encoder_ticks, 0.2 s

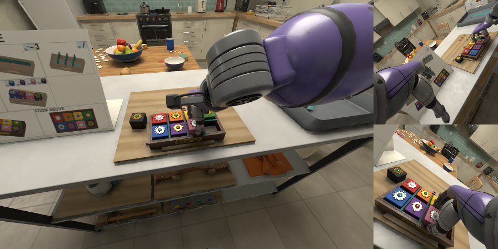R joints 139 44 -93 137 62 -88 93, 456 -82 70, 3 2 -100, 100 1 3, 43, tips 14 14 125, 23 72 125, 6 72 126, -10 42 56. L joints 153 89 -63 111 112 -103 7, 362 363 274, 0 -1 -100, -91 42 0, 96, tips 15 12 123, 21 -106 124, 4 -106 125, -13 -107 122. Torso joints 268. Base. Head -10 46. Camera 206 -14 331, 68 -12 -72, -17 -99 0
3632,2553,990,3610,2758,1044,3110,43,14,14,125,23,72,125,6,72,126,-10,42,56,3794,3061,1336,3316,3317,881,2133,96,15,12,123,21,-106,124,4,-106,125,-13,-107,122,268,0,0,2048,1938,2574

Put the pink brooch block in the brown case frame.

3632,2553,991,3609,2760,1044,3109,47,14,13,124,23,76,125,6,75,126,-10,42,56,3793,3061,1336,3316,3317,881,2133,96,15,12,123,21,-106,124,4,-106,125,-13,-107,122,268,0,0,2048,1938,2573
